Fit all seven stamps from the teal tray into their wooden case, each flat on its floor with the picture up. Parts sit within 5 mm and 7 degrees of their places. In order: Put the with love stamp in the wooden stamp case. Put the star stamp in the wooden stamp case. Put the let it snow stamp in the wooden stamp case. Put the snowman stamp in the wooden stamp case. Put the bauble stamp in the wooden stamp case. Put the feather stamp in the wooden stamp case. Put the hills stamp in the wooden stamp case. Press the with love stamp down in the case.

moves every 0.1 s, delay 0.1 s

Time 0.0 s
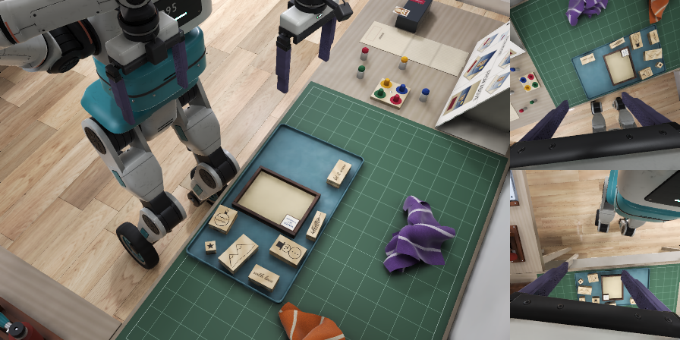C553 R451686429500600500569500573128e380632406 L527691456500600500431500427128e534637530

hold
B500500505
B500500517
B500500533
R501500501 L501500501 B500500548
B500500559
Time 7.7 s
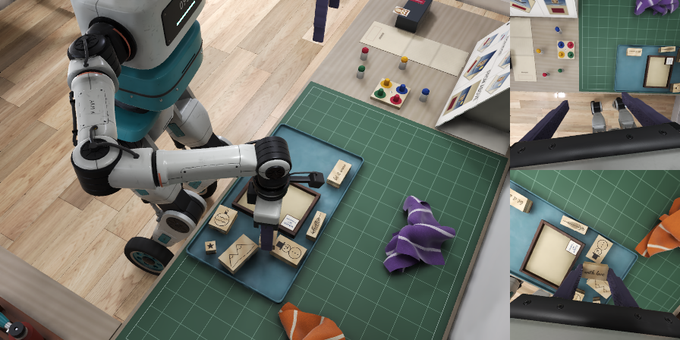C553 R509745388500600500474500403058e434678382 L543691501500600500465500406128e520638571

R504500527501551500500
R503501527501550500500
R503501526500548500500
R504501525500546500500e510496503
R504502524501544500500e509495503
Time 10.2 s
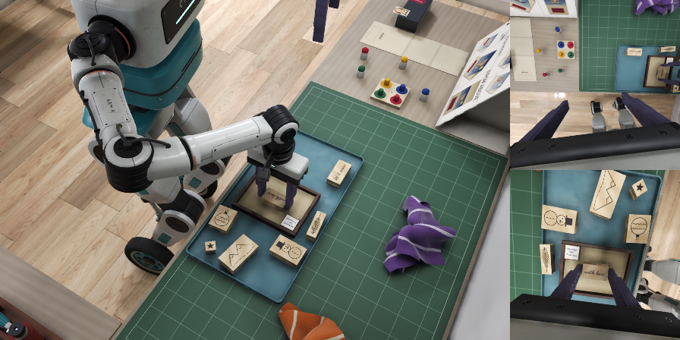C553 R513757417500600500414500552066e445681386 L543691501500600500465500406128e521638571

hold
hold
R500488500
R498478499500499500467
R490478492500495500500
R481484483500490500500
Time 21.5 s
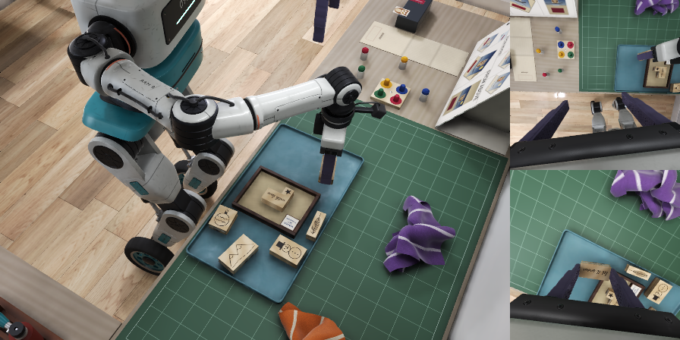C553 R542745430501600499486499401070e471676404 L543691501500600500465500406128e521638571

R456500471500456501500
R457501471500457501500
R459502473500459501500e459499477
R463505475500463501500
R471508480500470501500
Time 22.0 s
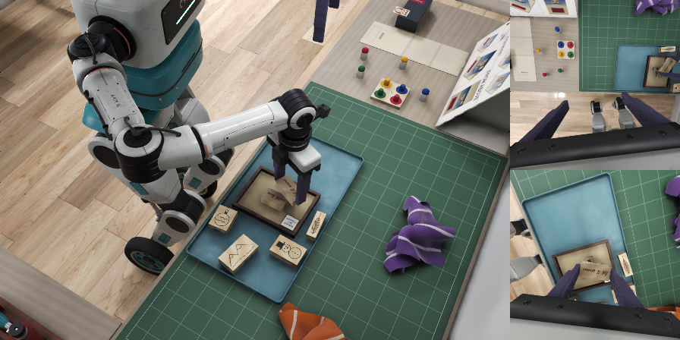C553 R519745415501600500563499422070e448677387 L543691501500600500465500406128e521638571

R478511486500478501500
R488507493500488501500
hold
R500500500
hold
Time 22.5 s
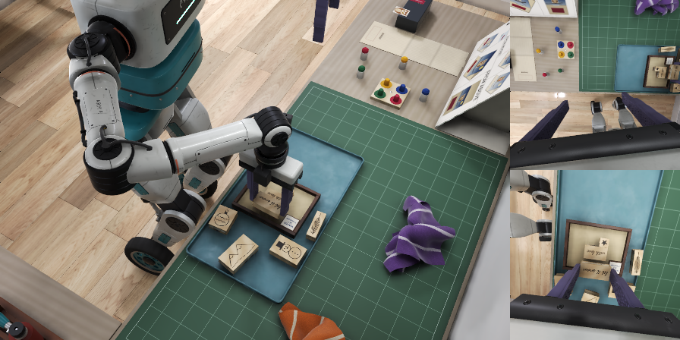C553 R509749408500600500586500448070e438679383 L543691501500600500465500406128e521638571

R500501500
R500508500
R501514500
R502512502
R502507504
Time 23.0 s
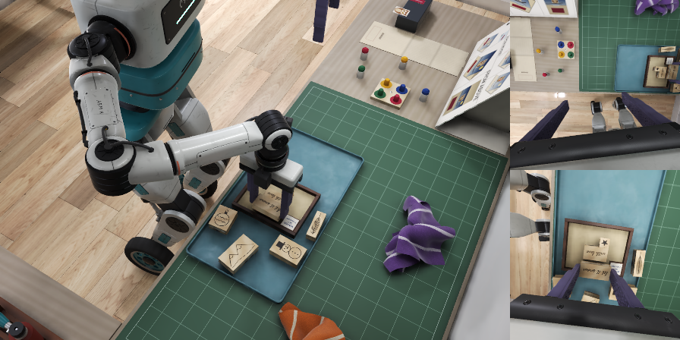C553 R509752408500600500585500448070e438680383 L543691501500600500465500406128e521638571

R501505503
R500506501
R501506498
R501505497500500500510
R500503498500500500508
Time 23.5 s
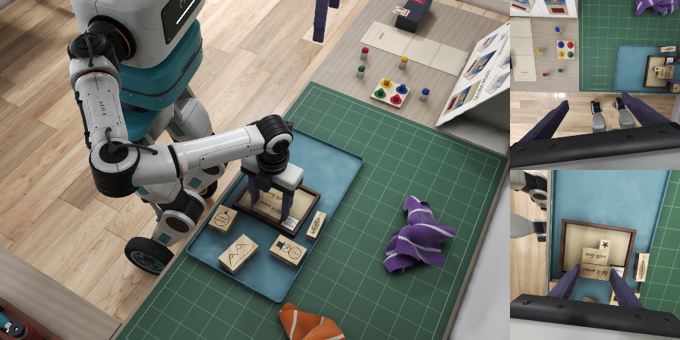C553 R509756409500600500585500448070e439681383 L543691501500600500465500406128e521638571

hold
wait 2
R500500500
hold
hold
R500489500
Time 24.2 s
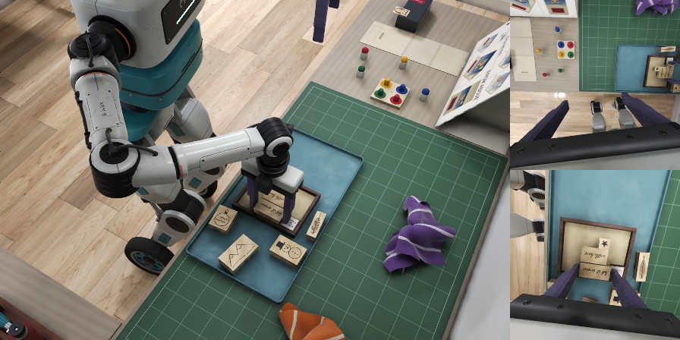C553 R510757408500600500585500448078e439682383 L543691501500600500465500406128e521638571

R501479498500500500509
R506478486
R510483472
R515490461500501500500
R518498455
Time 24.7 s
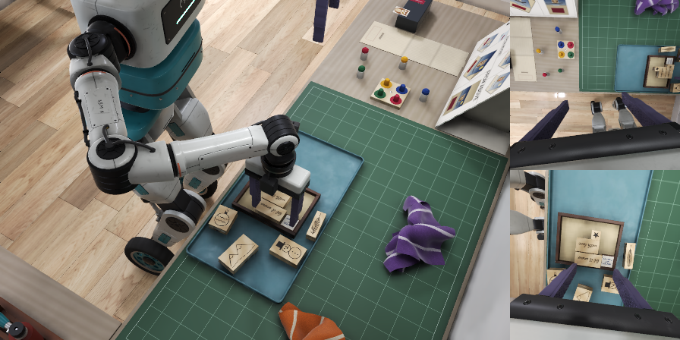C553 R514747397500600500585500447087e440679384 L543691501500600500465500406128e521638571

R516506458500501500500
R512511466499501500500
R507509481
R503504494
hold
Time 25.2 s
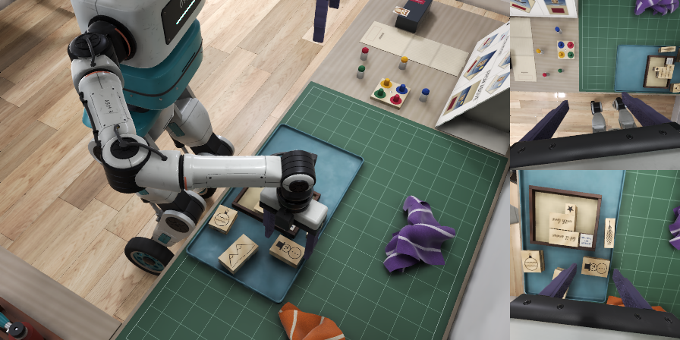C553 R519750383500600500584500446087e444680385 L543691501500600500465500406128e521638571

hold
R500509500
R500518500
R499518500
R500512500
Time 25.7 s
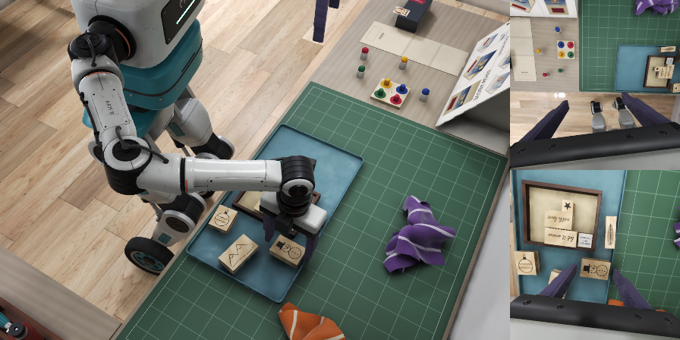C553 R519755383500600500584500446087e444682385 L543691501500600500465500406128e521638571

R500507500
R501504500
hold
R500500500
R500499500500501500470e500495499
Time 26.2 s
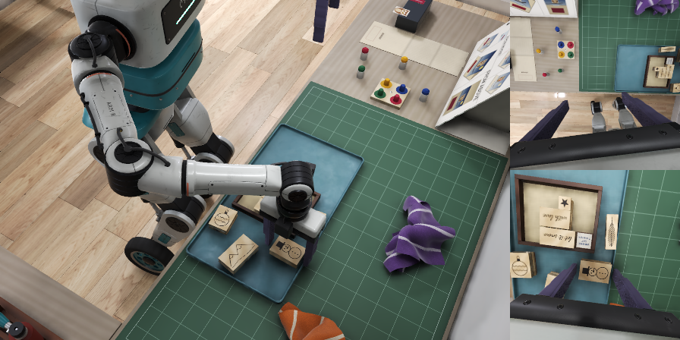C553 R519758383500600500584500446087e445683385 L543691501500600500465500406128e521638571

hold
hold
hold
hold
hold
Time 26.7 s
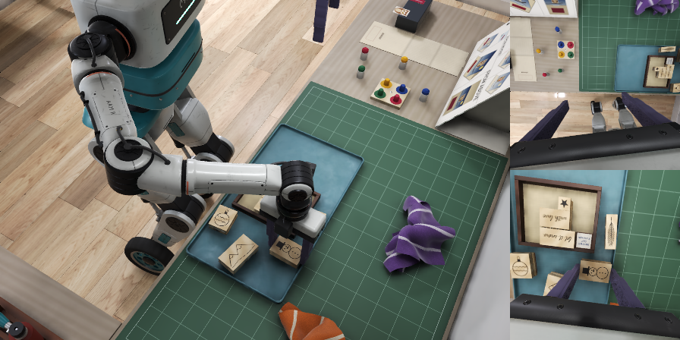C553 R519758383500600500584500446070e445682385 L543691501500600500465500406128e521638571

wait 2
R499487500
R499473501500498500500
R496470507500491500500
R492476515500482500500
R488485523500473500500
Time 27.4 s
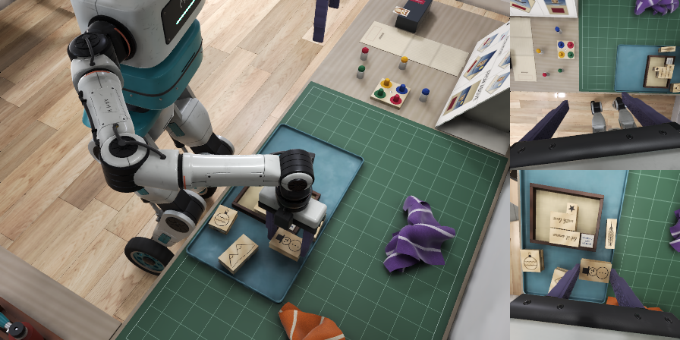C553 R518748385500600499589499454070e442678385 L543691501500600500465500406128e521638571

R484493529501465501500
R481497533501460501500
R480499536501457500500
R480500537500455501500
R480501537500455501500e493498498
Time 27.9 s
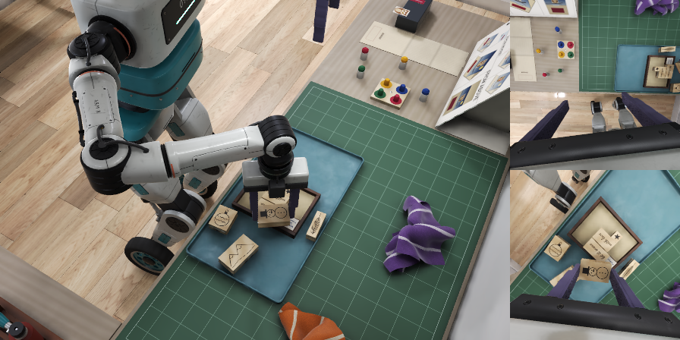C553 R510745401501600500599499517070e436678383 L543691501500600500465500406128e521638571

R482503535501458501500
R483504531501463501500
R486508525500470501500
R490510518500478500500
R495507510501488500500
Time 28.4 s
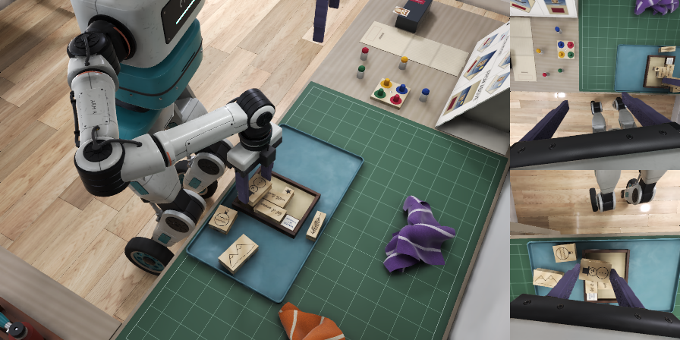C553 R500747418500600499561501579070e434679382 L543691501500600500465500406128e521638571

hold
R500500500
hold
R500501500
R500508500
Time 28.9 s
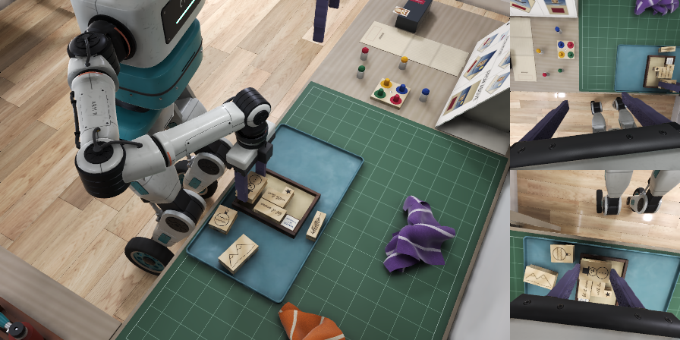C553 R499749421500600500552500586070e434679382 L543691501500600500465500406128e521637571

R500514500
R502512499
R503507499
R502505499
R500506499
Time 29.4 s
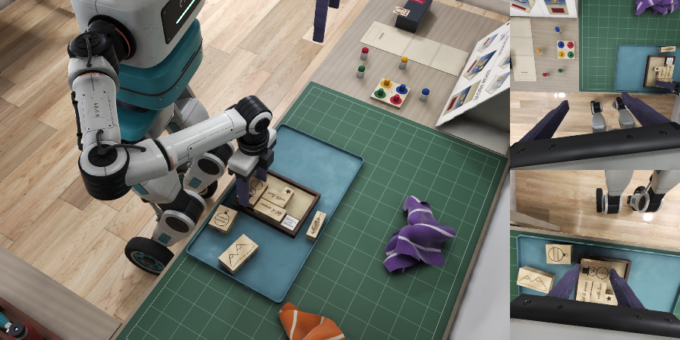C553 R499754421500600500552500585070e435681382 L543691501500600500465500406128e521637571

R499506499
R499505499500500500510
R500503499500500500508
hold
R500500500
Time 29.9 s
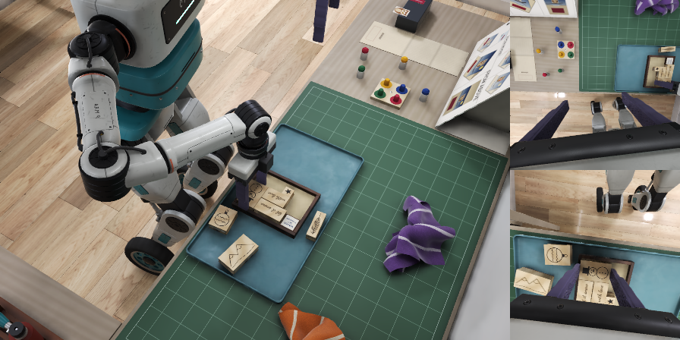C553 R499756420500600500552500585080e435682382 L543691501500600500465500406128e521637571

hold
hold
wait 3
R500489500
R497479497500499500497
R483478484500497500500
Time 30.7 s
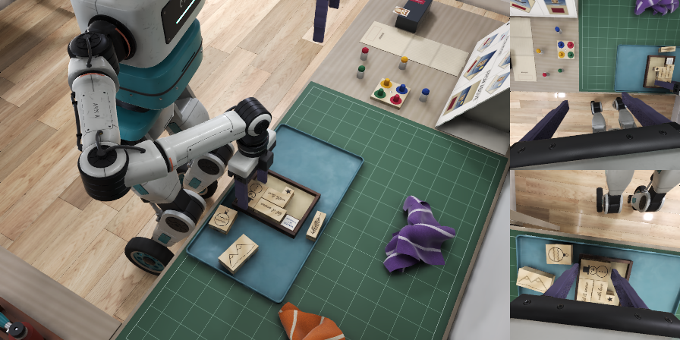C553 R499753420500600500552500586078e434682382 L543691501500600500465500406128e521638571

R467483471500495500500
R460497464500493500500
R462509466500493501500
R477509480
R493503494
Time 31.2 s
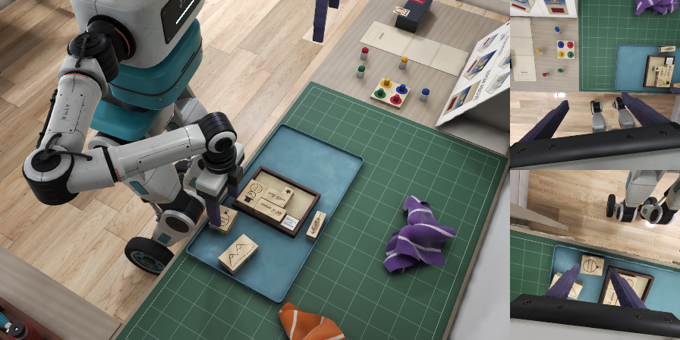C553 R482750404500600500543499590075e412681380 L543691500500600500465500406128e521638571

hold
hold
R499509501
R499517501
R499516501500499500500
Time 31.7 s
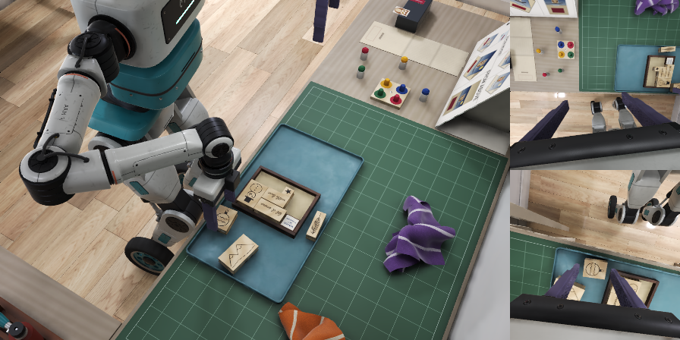C553 R481753404500600500543500590075e410682380 L543691501500600500465500406128e521637571

R500510500
R500506500
R500503500
R500501500
hold
